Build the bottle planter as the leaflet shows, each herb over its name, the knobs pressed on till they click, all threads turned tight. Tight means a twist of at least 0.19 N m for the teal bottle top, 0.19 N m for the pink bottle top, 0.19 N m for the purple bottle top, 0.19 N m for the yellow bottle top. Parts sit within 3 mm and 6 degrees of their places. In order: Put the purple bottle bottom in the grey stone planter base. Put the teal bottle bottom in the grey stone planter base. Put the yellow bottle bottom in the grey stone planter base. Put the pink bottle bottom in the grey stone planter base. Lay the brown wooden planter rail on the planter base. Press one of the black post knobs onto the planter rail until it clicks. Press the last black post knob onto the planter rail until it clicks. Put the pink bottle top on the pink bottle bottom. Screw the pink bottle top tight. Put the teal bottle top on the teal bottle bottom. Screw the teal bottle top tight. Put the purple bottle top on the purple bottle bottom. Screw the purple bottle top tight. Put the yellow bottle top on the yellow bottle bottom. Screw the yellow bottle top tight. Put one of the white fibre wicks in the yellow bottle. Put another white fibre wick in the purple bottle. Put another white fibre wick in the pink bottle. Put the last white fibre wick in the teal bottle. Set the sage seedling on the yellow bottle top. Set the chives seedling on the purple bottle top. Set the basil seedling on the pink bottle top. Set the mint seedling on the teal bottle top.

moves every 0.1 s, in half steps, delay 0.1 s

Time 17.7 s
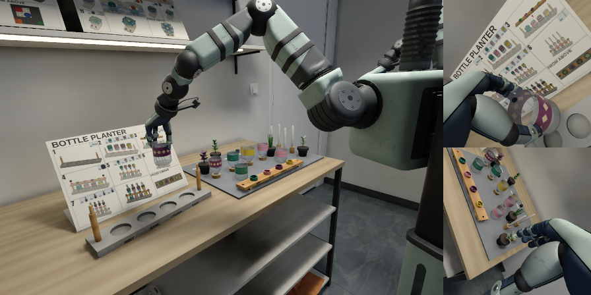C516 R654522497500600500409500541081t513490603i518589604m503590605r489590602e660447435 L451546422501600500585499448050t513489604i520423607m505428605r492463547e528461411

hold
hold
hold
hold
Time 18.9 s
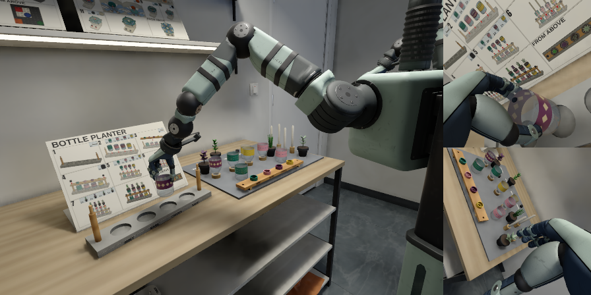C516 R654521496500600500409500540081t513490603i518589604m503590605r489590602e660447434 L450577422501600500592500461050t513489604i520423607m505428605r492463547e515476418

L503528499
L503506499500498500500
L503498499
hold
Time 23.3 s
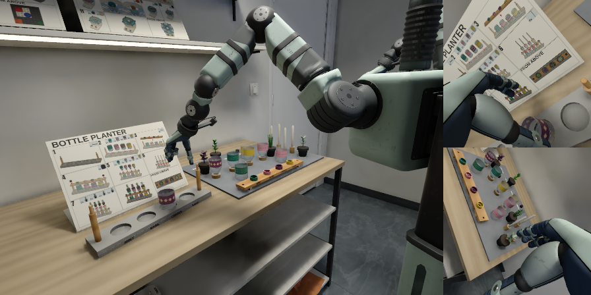C516 R654521496500600500409500540081t513490603i518589604m503590605r489590602e660447434 L467562436500600501586500449078t513505605i520413605m505417606r492466555e534463423

L583504566500514500500i500503501
L583512566500514500500i500503500
L580518564501516498500
L579522566501516498500
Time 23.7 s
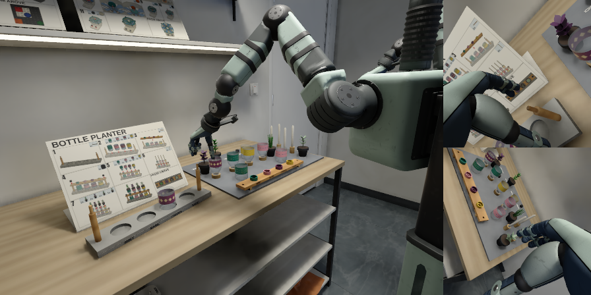C516 R654521496500600500409500540081t513490603i518589604m503590605r489590602e660447434 L483563449500600500581500441076t513505605i520417606m505417606r492466555e543462429

L580524567500516500500e558518547
L580526564500514500500e560522546
L578526563500514500500e558524540
L578528563501516498500e551522532
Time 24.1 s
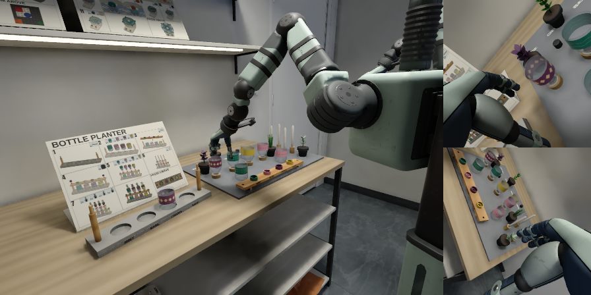C516 R654522496500600500409500540081t513490603i518589604m503590605r489590602e660447434 L500569463500600500573500432076t513505605i520416605m505417606r492466555e556465438

L576530559501514498500e532512517
L566528552500512500500e513504506
L551520542500510500500e510506507
L526510522
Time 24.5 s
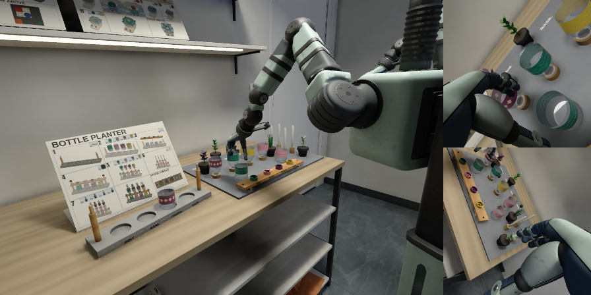C516 R654521496500600500409500540081t513490603i518589604m503590605r489590602e660447434 L515575476501600500566499425076t513505605i520416605m505417606r492466555e563468442

hold
hold
hold
hold
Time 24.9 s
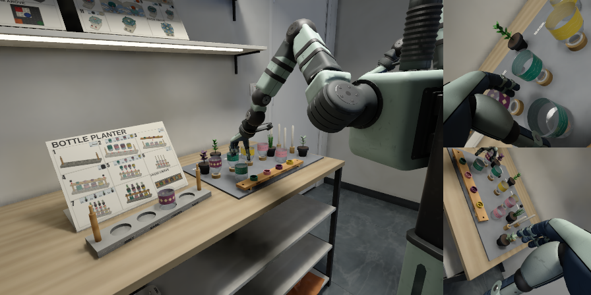C516 R654522496500600500409500540081t513490603i518589604m503590605r489590602e660447434 L517576478501600500565499424076t513505605i520416605m505417606r492466555e565468443

hold
hold
L498500499
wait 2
L502512497502502501500i500501500
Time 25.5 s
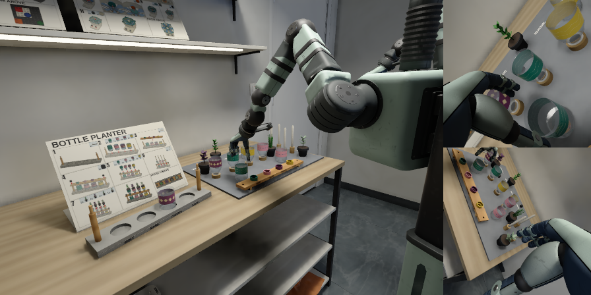C516 R654522496500600500409500540081t513490603i518589604m503590605r489590602e660447434 L517576478501600500565499424076t513505605i520416605m505417606r492466555e564468443

L504524498t500497500i500505500m500503500
L503532499t500496500i500505500m500504500
L502532501i500505500m500504500
L501530498t500497500i500505500m500504500
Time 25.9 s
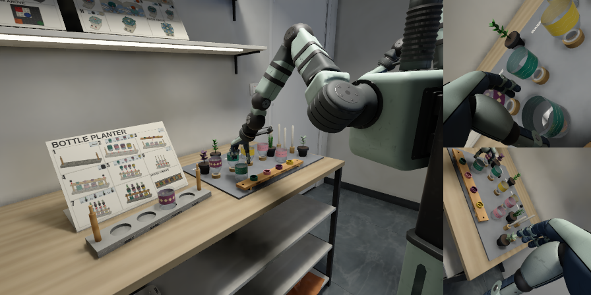C516 R654521496500600500409500540081t513490603i518589604m503590605r489590602e660447434 L517581478501600501564500423070t513502605i520421605m505419606r492466555e563472446

L501526496t500497500i500505500m500504500
L499518497t500497500i500505500m500505500
L501510498t500497500i500505500m500505500
L501504498t499497500i500505500m500505500
